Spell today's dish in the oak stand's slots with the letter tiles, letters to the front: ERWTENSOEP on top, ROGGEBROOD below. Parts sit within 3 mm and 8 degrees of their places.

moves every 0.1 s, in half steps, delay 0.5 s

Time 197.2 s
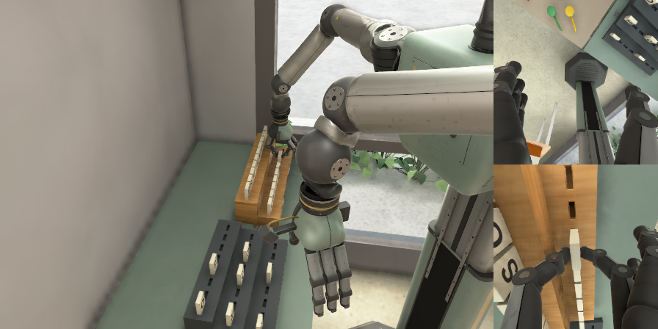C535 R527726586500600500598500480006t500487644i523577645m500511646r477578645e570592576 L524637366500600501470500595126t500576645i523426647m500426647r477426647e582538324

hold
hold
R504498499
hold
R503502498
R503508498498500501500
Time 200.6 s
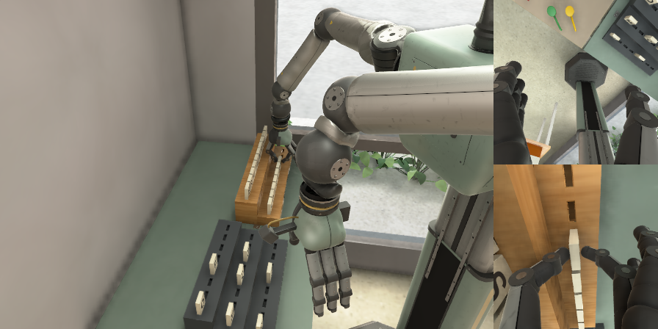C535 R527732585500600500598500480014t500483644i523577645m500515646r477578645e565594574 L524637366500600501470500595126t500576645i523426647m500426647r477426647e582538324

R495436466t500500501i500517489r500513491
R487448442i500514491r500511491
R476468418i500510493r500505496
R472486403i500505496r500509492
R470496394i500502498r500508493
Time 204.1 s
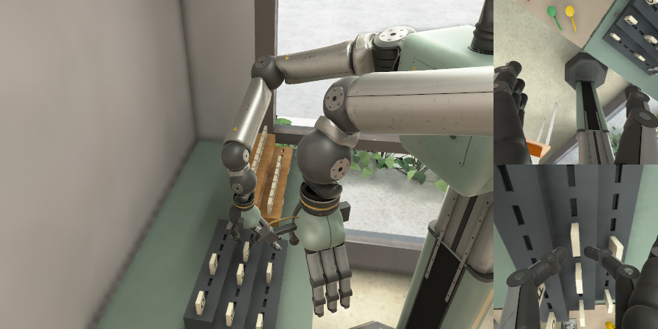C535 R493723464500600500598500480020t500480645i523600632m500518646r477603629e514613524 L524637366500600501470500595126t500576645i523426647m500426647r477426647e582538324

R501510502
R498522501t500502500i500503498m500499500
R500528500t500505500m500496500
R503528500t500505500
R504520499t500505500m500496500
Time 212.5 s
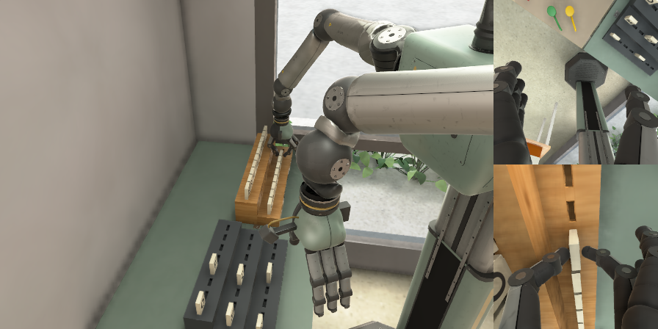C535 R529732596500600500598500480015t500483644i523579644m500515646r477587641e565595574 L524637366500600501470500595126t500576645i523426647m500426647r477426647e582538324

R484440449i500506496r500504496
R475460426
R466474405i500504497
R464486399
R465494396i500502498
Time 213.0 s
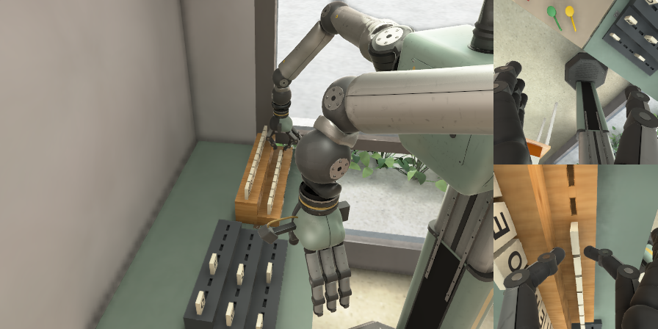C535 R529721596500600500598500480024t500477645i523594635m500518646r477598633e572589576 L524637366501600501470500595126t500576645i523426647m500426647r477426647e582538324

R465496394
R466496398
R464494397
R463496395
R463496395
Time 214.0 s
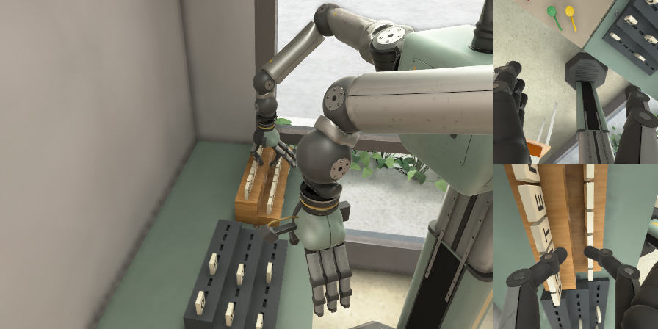C535 R511710547500600500598500480021t500480645i523602629m500518646r477602629e563592573 L524637366500600501470500595126t500576645i523426647m500426647r477426647e582538324

R467496400e425522441
R466496398
R465496394
R466494398
R464494397
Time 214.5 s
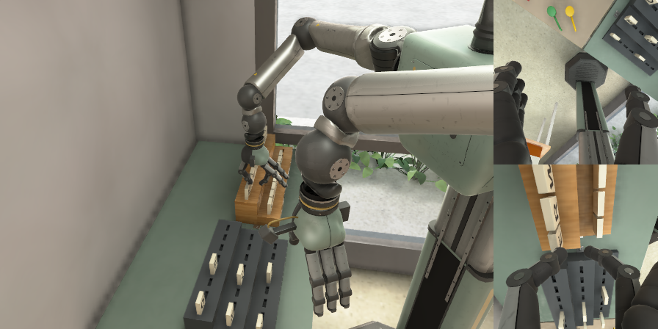C535 R502709521501600500598499480021t500480645i523602629m500518646r477602629e544599564 L524637366501600501470500595126t500576645i523426647m500426647r477426647e582538324

R463494395
R466496398
R466496398
R466494398
R464494397500500503500
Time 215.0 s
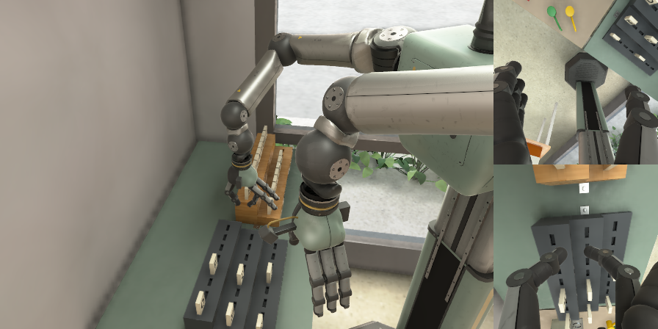C535 R491709493501600500598499480021t500480645i523602629m500518646r477602629e526605546 L524637366501600501470500595126t500576645i523426647m500426647r477426647e582537325

R463494395e467500390
R464496397
R466494398
R467496400
R464498399
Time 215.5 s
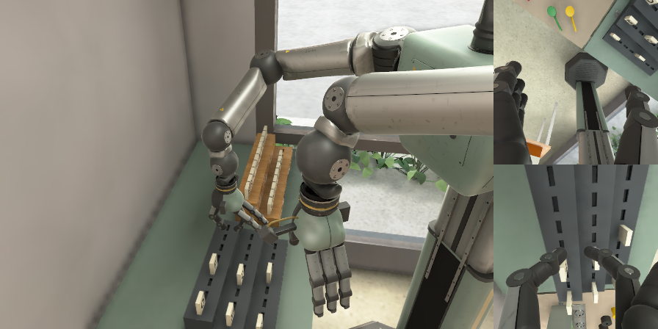C535 R480708463501600500598499480021t500480645i523602629m500518646r477602629e512610522 L524637366501600501470500595126t500576645i523426647m500426647r477426647e582537324

R465504401
R471516414
R479528436
R488530464e538512404
R494524489e527510442
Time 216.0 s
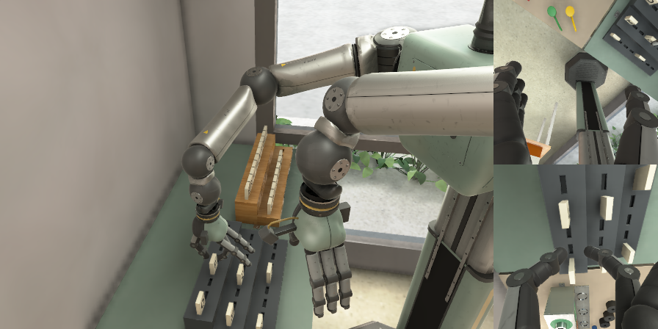C535 R470707434501600500598499480021t500480645i523602629m500518646r477602629e506610492 L524637365501600501470500595126t500576645i523426647m500426647r477426647e582537324

R498512504e515512474
R502504506e510508487
Re507502492
hold
hold
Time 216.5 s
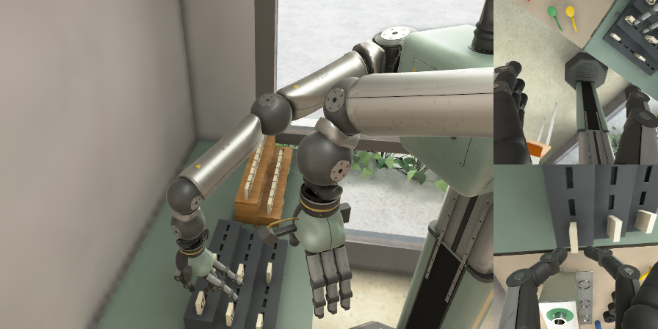C535 R463712414501600500598499480021t500480645i523602629m500518646r477602629e513612459 L524637365500600501470499595126t500576645i523426647m500426647r477426647e582537324

hold
hold
R508498507
R509498508
hold
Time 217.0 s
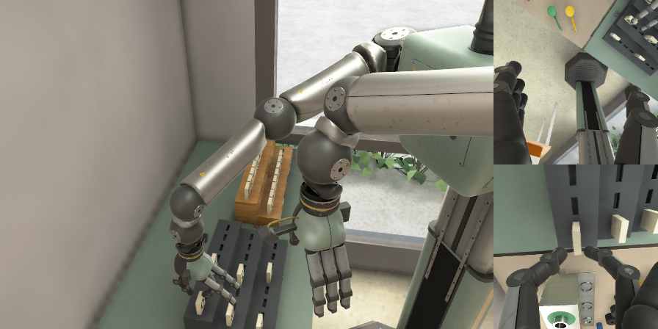C535 R462715413501600500598499480021t500480645i523602629m500518646r477602629e515613456 L524637365500600501470499595126t500576645i523426647m500426647r477426647e583538324

hold
hold
R505510506
R505522506t500502500m500499500
R506528505t500505500m500495500
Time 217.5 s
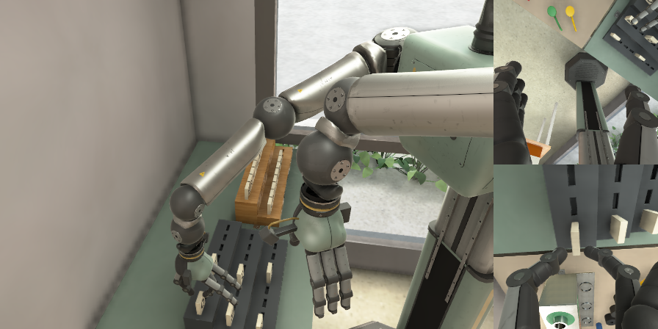C535 R463715413501600500598499480021t500480645i523602629m500518646r477602629e514613457 L524637365500600501470499595126t500576645i523426647m500426647r477426647e583538324

R504524502
R505518504t500505500m500495500
R506508501500500503500t500505500m500495500
Rt500505500m500495500
Rt500501500m500499500
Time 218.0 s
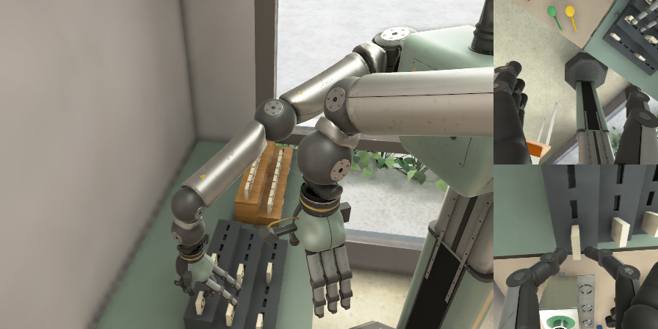C535 R462717414501600500598499480021t500480645i523602629m500518646r477602629e515615456 L524637365500600501470499595126t500576645i523426647m500426647r477426647e583538324

R506498508t500505498i500498502m500491496r500500501
Rt500510495i500494505m500483492r500497503
R508486507t500514493m500478489r500494505
R508468507i500494505r500494505
R506442511i500494505m500478489r500494505
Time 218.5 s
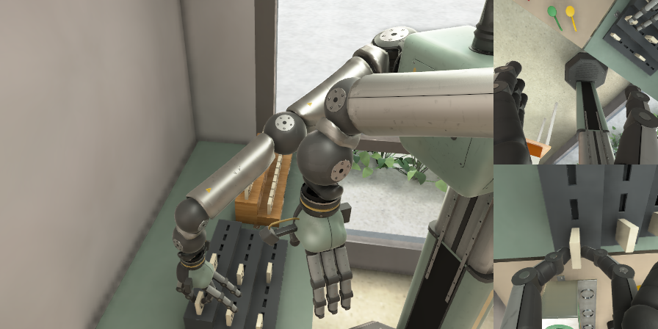C535 R462722413500600500598500480009t500486645i523602629m500513647r477602629e520619450 L524637365500600501470499595126t500576645i523426647m500426647r477426647e583538324

R510428517i500493505r500494505
R517432540i500493505r500493505
R526446561i500493504r500493504
R534464582500500497500i500493504r500493504
R539480598i500493504r500493504
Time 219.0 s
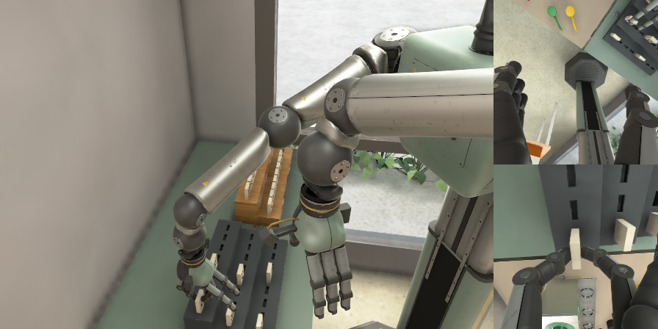C535 R462720414500600500598500480006t500488644i523597634m500512646r477598633e516616455 L524637365500600501470499595126t500576645i523426647m500426647r477426647e583538324

R542492606i500493504r500493504
R541496604i500494503r500493504e506492608
R541498604
R541496604r500496502
R541498604i500498501r500497501
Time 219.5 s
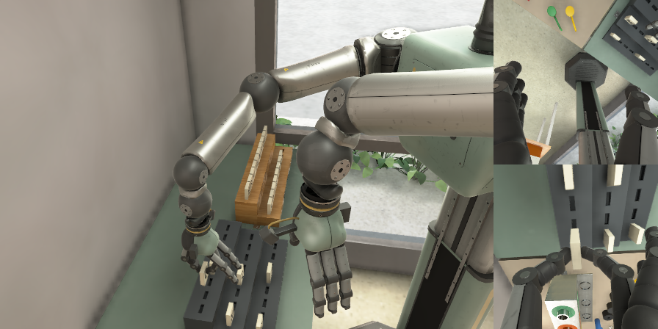C535 R466705423499600500598501480006t500488644i523588640m500512646r477589639e506607483 L524637365500600501470499595126t500576645i523426647m500426647r477426647e583538324

R540496605
R541496604
R540496603
R540498603
R540498603
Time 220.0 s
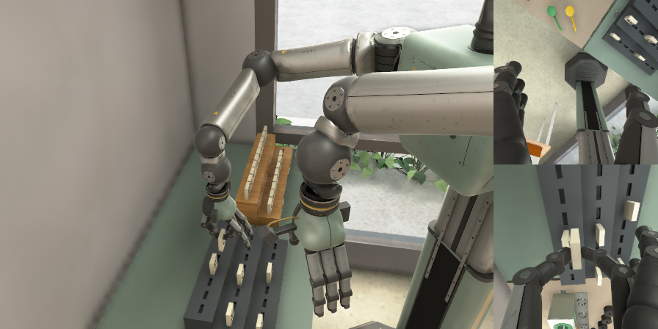C535 R477703455500600500598500480006t500488644i523579645m500512646r477580644e509605515 L524637366501600501470499595126t500576645i523426647m500426647r477426647e582537324

R540496603499500498500
R540494605
R541496604
R541496604502500499500
R540496603
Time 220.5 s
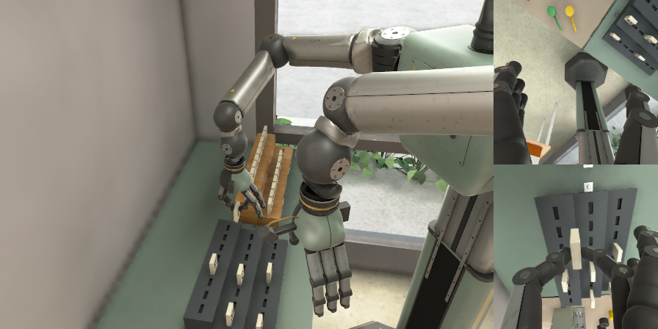C535 R486703481499600500598501480006t500488644i523578645m500512646r477578645e521602542 L524637366501600501470499595126t500576645i523426647m500426647r477426647e582538324

R539496601
R542496601
R541496604
R540496603500500500500
R540496603
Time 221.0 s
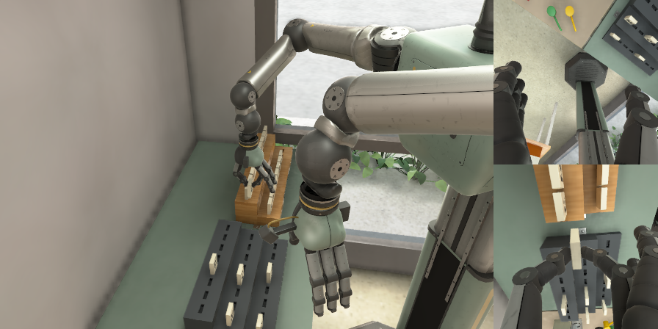C535 R498702513500600500598500480006t500488644i523578645m500512646r477578645e541598562 L524637366501600501470500595126t500576645i523426647m500426647r477426647e582538324

R540496603
R540496600e559484515
R539496601e555488513
R540494605
R540494603
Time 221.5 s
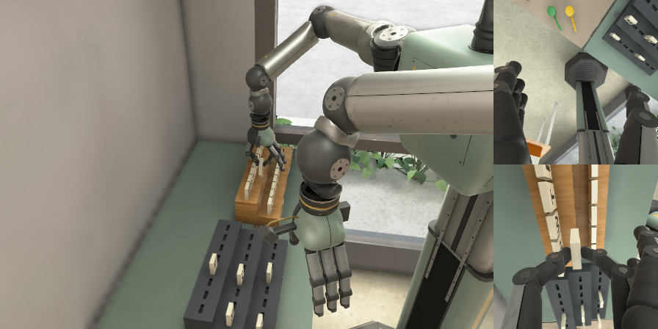C535 R508702541500600500598500480006t500488644i523578645m500512646r477578645e562592573 L524637366501600501470500595126t500576645i523426647m500426647r477426647e582538324

R541496601
R541496604
R539500601e513498500
R537510595e500506500
R536524588e490510500
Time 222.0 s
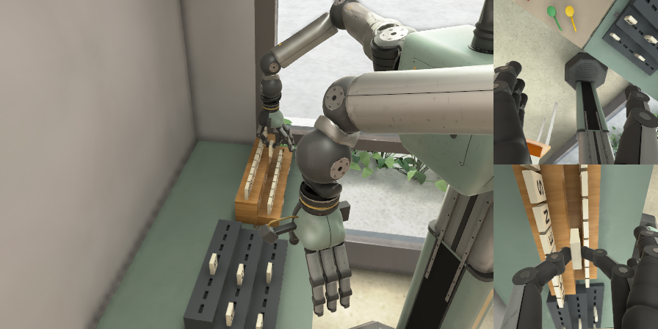C535 R518701570500600500598500480006t500488644i523578645m500512646r477578645e579587577 L524637366500600501470500595126t500576645i523426647m500426647r477426647e582538324

R525544564
R516562538
R508574517
R504578505
R502560499
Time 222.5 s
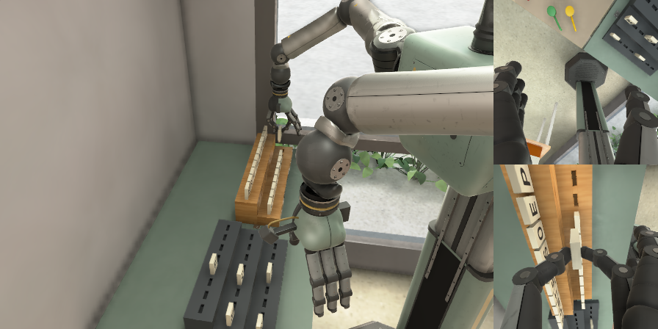C535 R528702598500600500598500480006t500488644i523578645m500512646r477578645e584585578 L524637366501600501470500595126t500576645i523426647m500426647r477426647e582538324

R503538498
R506516498
hold
R503498498
hold
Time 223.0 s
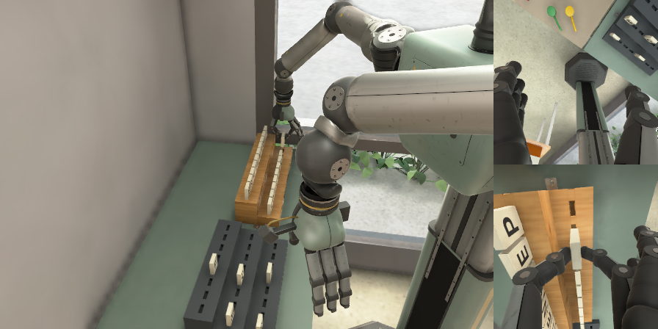C535 R532720608500600500598500480006t500488644i523578645m500512646r477578645e572591576 L524637366501600501470500595126t500576645i523426647m500426647r477426647e582538324

R500498497
R498498494
R496498491
R497504492
R499512496
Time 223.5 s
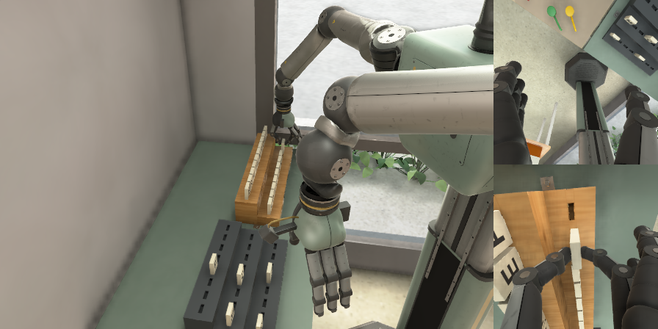C535 R532726608500600500598500480006t500488644i523578645m500512646r477578645e568593575 L524637366500600501470500595126t500576645i523426647m500426647r477426647e582538324

R502514499
R504512499
R503512498
R502512499
R503510500
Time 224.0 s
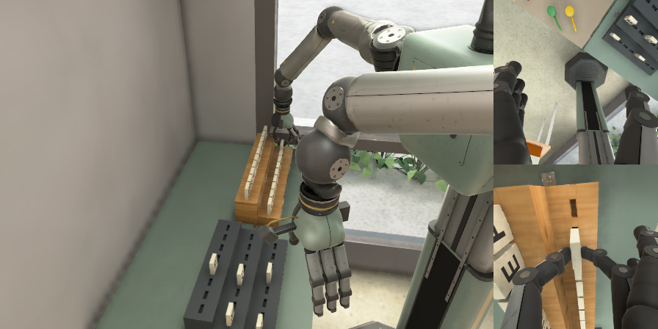C535 R531726607500600500598500480006t500488644i523578645m500512646r477578645e567594575 L524637366501600501470500595126t500576645i523426647m500426647r477426647e582538324

R502508499
R502502499
hold
hold
hold
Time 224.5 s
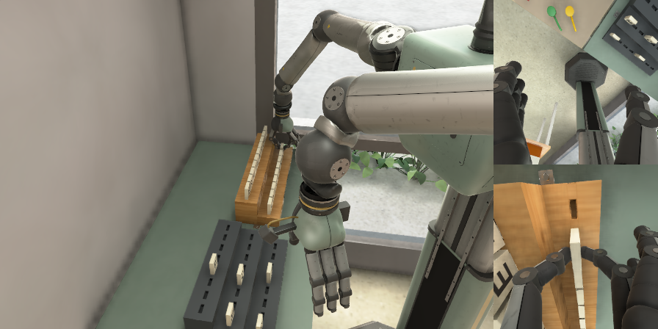C535 R531731607500600500598500480006t500488644i523578645m500512646r477578645e564596574 L524637366501600501470500595126t500576645i523426647m500426647r477426647e582538324

hold
R500498497
R500498493
hold
hold
hold
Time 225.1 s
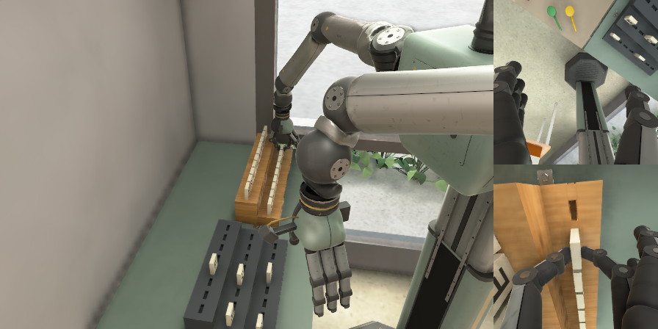C535 R531732607500600500598500480006t500488644i523578645m500511646r477578645e562597573 L524637366500600501470500595126t500576645i523426647m500426647r477426647e582538324

Rt500507498m500487495
Rt500501500m500499500
R500498497t500499500m500501500
hold
Rt500499499m500500499
Rt500498500m500500499
Rt500497500m500501500
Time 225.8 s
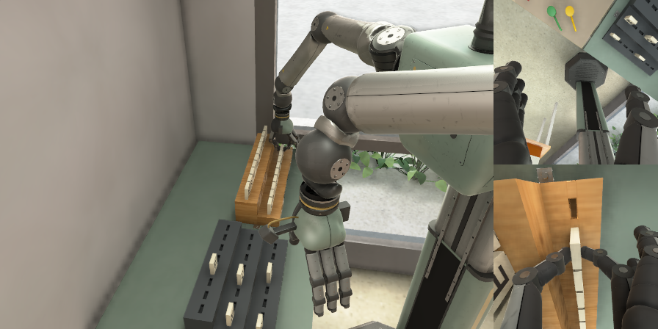C535 R531732606500600500598500480007t500487644i523578645m500512646r477578645e563597573 L524637366501600501470500595126t500576645i523426647m500426647r477426647e582538324

Rt500496500m500501500
Rm500501500
Rt500496501
Rt500496501
Rt500495501
hold
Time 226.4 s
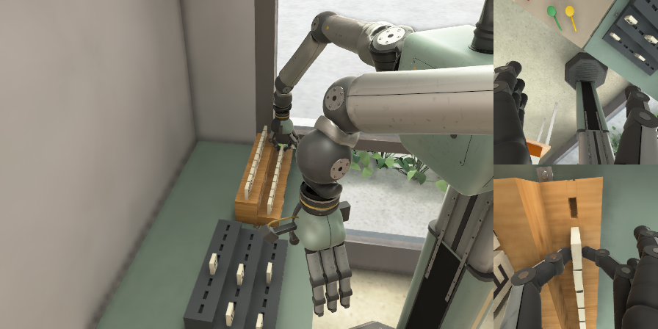C535 R531732606500600500598500480010t500487644i523578645m500514646r477578645e563597573 L524637366500600501470500595126t500576645i523426647m500426647r477426647e582538324

R500498500t500495501
R500490500t500493501m500502500
R500478500t500493501
R500458497t500494501
R504436495t500498501i500506497r500506497e540464513 Le498500501
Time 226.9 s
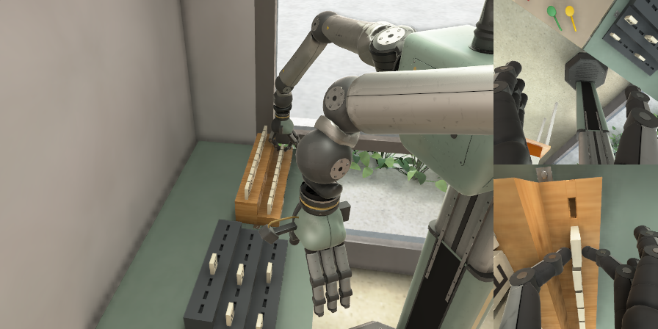C535 R531732606500600500598500480012t500485643i523578645m500515646r477578645e563597573 L524637366500600501470500595126t500576645i523426647m500426647r477426647e582538324

R504428482t500501500i500514492m500501500r500515492
R500436460t500502500i500517490r500517490
R491454432i500516489r500516490
R489476408502500499500t500501500i500512491r500511491
R485492394i500508494r500508494
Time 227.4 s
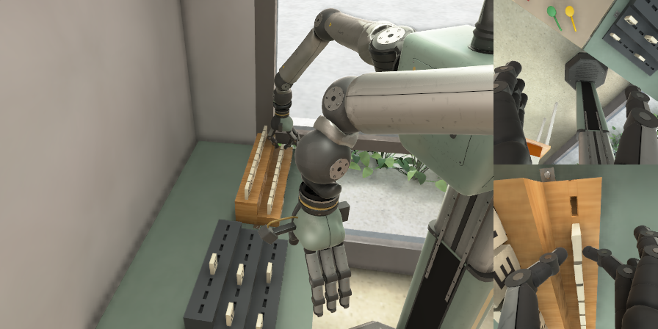C535 R530729606500600500598500480019t500480644i523578645m500517646r477578645e567594575 L524637366501600501470500595126t500576645i523426647m500426647r477426647e582538324

R484502386502500499500i500505496
R487506390r500504496
R488506388502500499500i500501499
R487506390503500500500
R486506388r500504496
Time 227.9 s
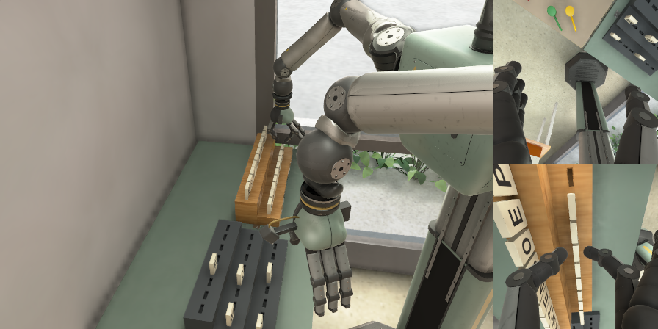C535 R529713593500600501598500480020t500480644i523597634m500518646r477599633e577585577 L524637366500600501470500595126t500576645i523426647m500426647r477426647e582538324

R486506388502500499500r500504496
R484506386502500499500
R486508388503500500500
R487506390
R486506388
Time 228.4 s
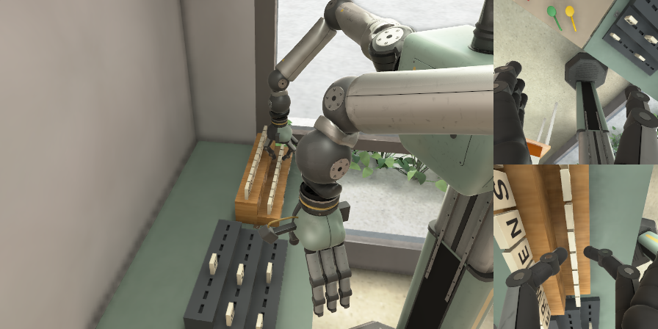C535 R524715562501600503598500480020t500480644i523602630m500518646r477599632e572587576 L524637366501600501470500595126t500576645i523426647m500426647r477426647e582538325

R484506389503500500500e418538454
R485506391
R483504388
R487506387502500499500
R487506390
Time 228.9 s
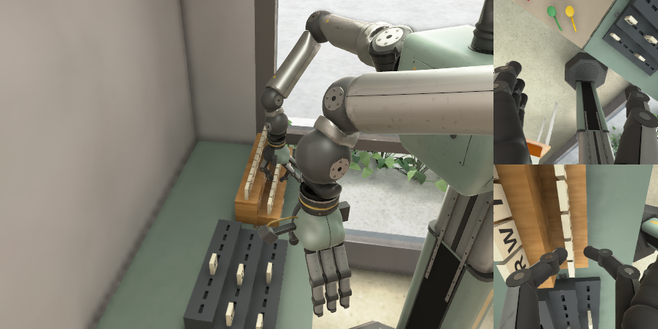C535 R520717532501600505598500480020t500480644i523602629m500518646r477599632e556597571 L524637366501600501470500595126t500576645i523426647m500426647r477426647e582538325

R486506388503500500500e423536408
R486506392e428528401
R487506390503500500500e437530397
R486506392
R487508387502500499500e450522385
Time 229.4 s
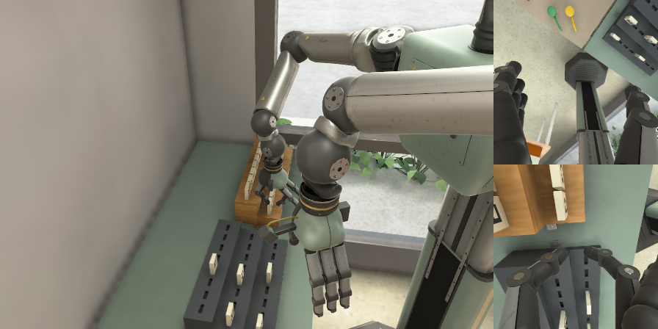C535 R515719502502600507598500480020t500480644i523602629m500518646r477599632e535608555 L524637366501600501470500595126t500576645i523426647m500426647r477426647e582538325

R487506390503500500500e452504381
R484504386e457490370
R484506392503500500500e472494376
R484506389e486506378
R486506392e495504381
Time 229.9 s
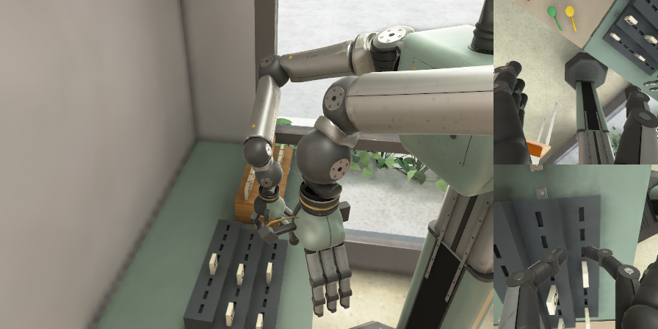C535 R511721471502600509598500480020t500480644i523602629m500518646r477599632e517616529 L524637366500600501470500595126t500576645i523426647m500426647r477426647e582537325

R487506390501500502500e502494373
R485506394503500500500e513498375
R485508394
R488512404
R491514424
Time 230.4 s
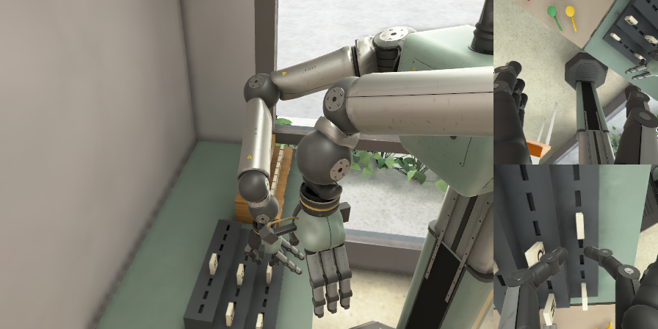C535 R507724441503599511598500479020t500480644i523602629m500518646r477599632e508617496 L524637365501600501470500595126t500576645i523426647m500426647r477426647e582538325

R493516455501500502500
R497516480
hold
hold
R502498503
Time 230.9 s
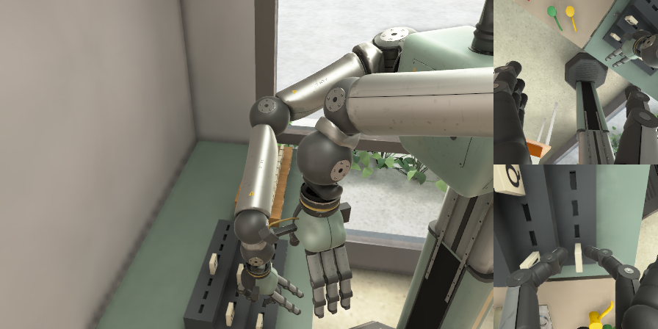C535 R503726412504599513598499479020t500480644i523602629m500518646r477599632e513618464 L524637365500600501470499595126t500576645i523426647m500426647r477426647e583538325

hold
R502504503
R501514504
R501524504t500502500m500498500r500503497
R502528503t500504500m500496500
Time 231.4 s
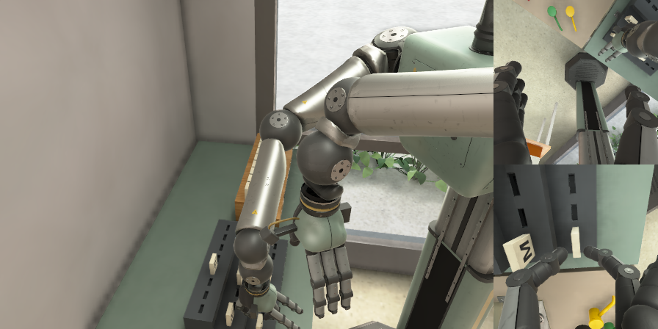C535 R502730405503599514598500479020t500480644i523602629m500518646r477599632e518620455 L524637365500600501470499595126t500576645i523426647m500426647r477426647e583538325

R502526503
R501516504t500504500m500496500
R502508503t500504500m500496500
Rt500504500m500496500
Rt500504500m500496500
